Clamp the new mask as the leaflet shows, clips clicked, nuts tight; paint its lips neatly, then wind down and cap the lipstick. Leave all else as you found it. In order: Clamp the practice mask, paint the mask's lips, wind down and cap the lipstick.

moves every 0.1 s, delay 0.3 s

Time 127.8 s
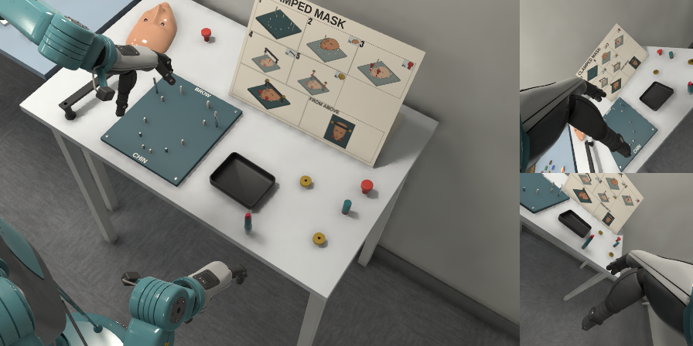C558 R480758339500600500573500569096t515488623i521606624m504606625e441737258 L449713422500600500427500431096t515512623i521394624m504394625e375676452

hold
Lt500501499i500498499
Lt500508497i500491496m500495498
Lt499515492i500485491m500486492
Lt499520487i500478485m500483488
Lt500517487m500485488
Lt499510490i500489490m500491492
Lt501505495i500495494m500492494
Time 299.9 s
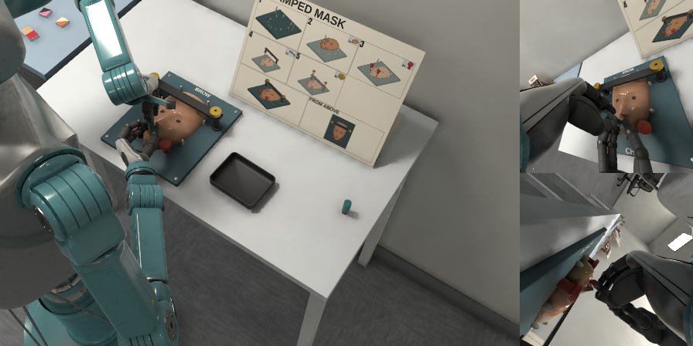C558 R440772447542512590410500543010t515534624i524559625m507560625e452760324 L442762451497600493496493400008t513469624i523447625m505444625e407692488

R492491509i499494498 L492492509e493486506
L496496504
L499499501500500501500
hold
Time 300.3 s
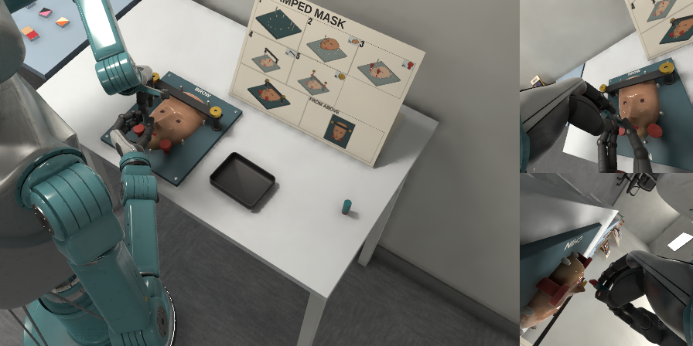C558 R437768451542512590410500543010t516534624i524559625m507560625e446763327 L438758454497600493496493400008t513469624i523447625m505444625e404689491

hold
R505505493 L505506493
R510510487 L510511487
R513512483 L512513483
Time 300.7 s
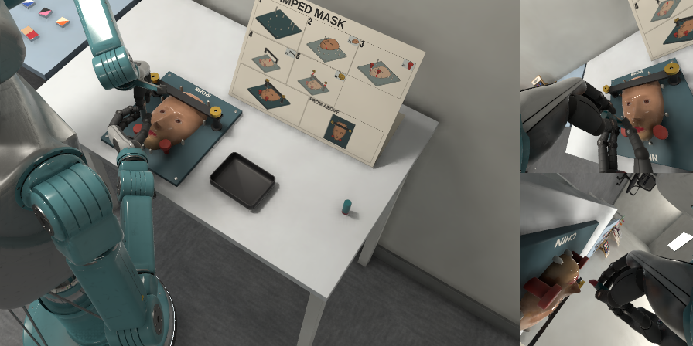C558 R436767452542512590410500543010t516534624i524559625m507560625e445763329 L437757456497600493497493400008t514469624i523447625m505444625e403687492

R512512484 L511512485
R507509491 L507509491
R502505497 L503505497
L500502500
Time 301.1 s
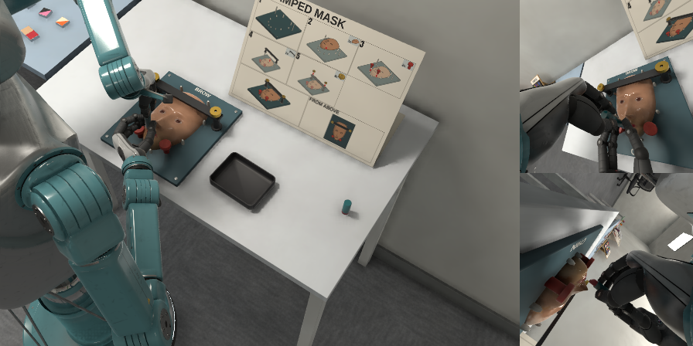C558 R439770448542512590410500543010t516534624i524559625m507560625e450760324 L441760451496600493497493400008t514469624i523447625m505444625e407690488

Lt502484495
R500500500
hold
hold
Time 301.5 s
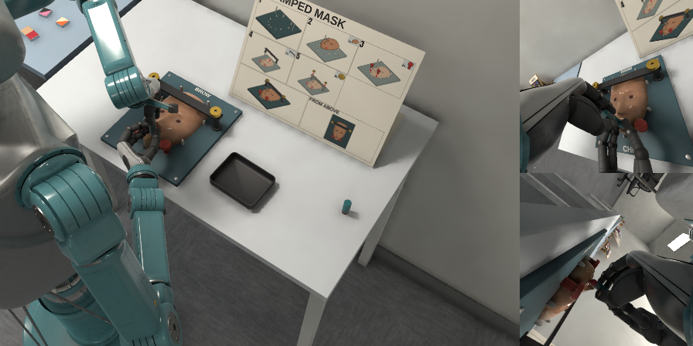C558 R441773445542512590410500543010t516534624i524559625m507560625e454758322 L443763449497600493497493400008t513469624i523447625m505444625e409692485

L500501500
R500501500
L500501500
hold
hold
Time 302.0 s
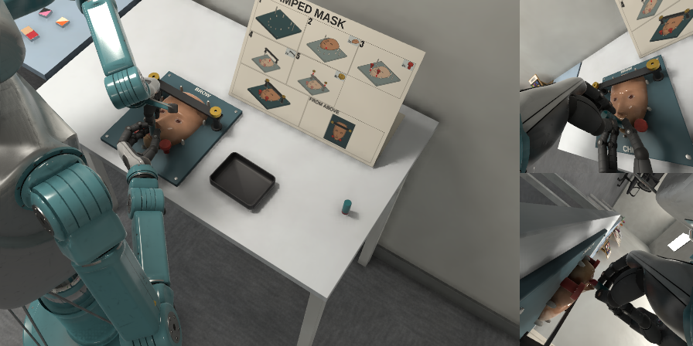C558 R441773445542512590410500543010t516534624i524559625m507560625e454758322 L443763449497600493497493400008t514468624i523447625m505444625e409692486

L500501500
R500501500
hold
hold
L500501500
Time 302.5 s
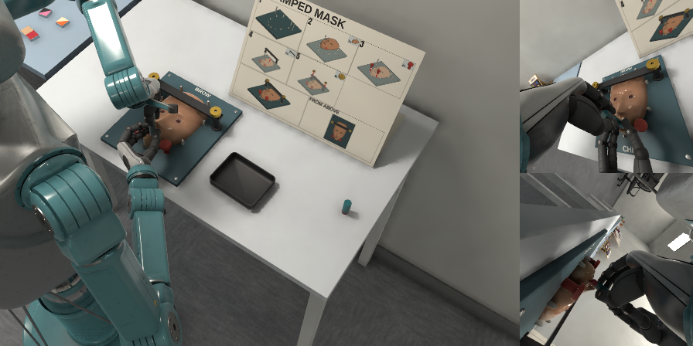C558 R441773445542512590410500543010t516534624i524559625m507560625e454758322 L443763449497600493497493400008t514468624i523447625m505444625e409692486

R500501500
hold
L500501500
Rt502510497i498493497
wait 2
R500499501t502511497i499493498m499497499 L499500501
R499498502t502513497m499496499 L499499502
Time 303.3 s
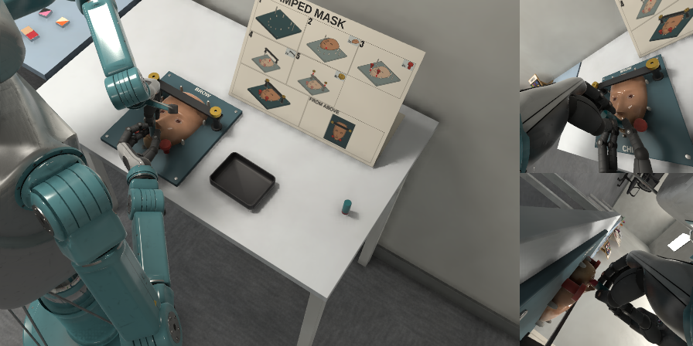C558 R441774445542512590410500543010t516534624i524559625m507560625e454758322 L443764449497600493497493400008t514468624i523447625m505444625e409692485

Rt502513496i499492498 L499499502t503485495
hold
Rt502510497i499493498m500497499
Rt502508498i499494498m500498499
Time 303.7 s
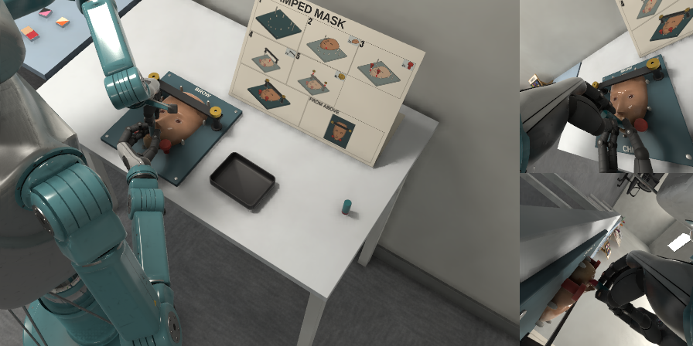C558 R440773446542512590410500543010t516534624i523559625m506560625e453759322 L442763449497600493497493400008t514468624i523447625m505444625e409692486

Rt502506498i499495498m500499499 Lt501490497i499504498m501508496
Rt502505499i499497499
Rt501504499m500499500 L500501500
R500501501t501506498
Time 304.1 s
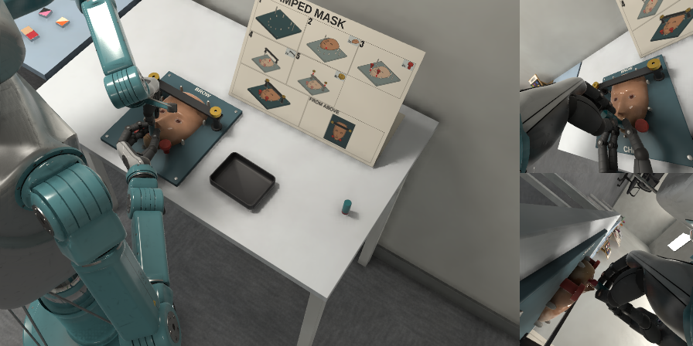C558 R440773446542512590410500543010t516534624i524558625m506560625e453759322 L442763449497600493497493400008t515468624i523447625m505444625e409692486

Rt501507498i500496499
hold
L500501500
hold
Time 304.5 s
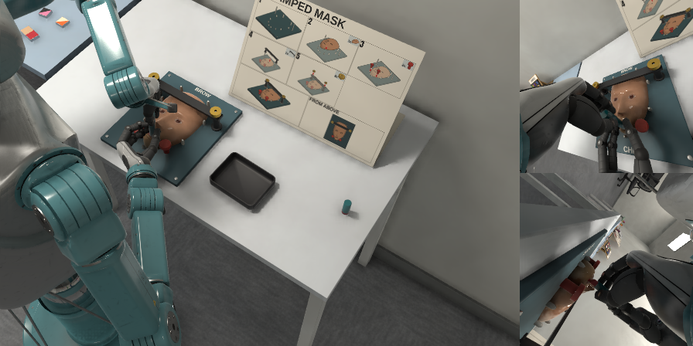C558 R440773446542512590410500543011t516533624i523559625m506560625e453759322 L442763449497600493497493400009t515469624i523446625m507444625e409692486

Lt501487497i499505498m499509496
R500501500 Lt501485496i499506498m499510495
L500502500
R500502501
Rt501506499i499497499
hold
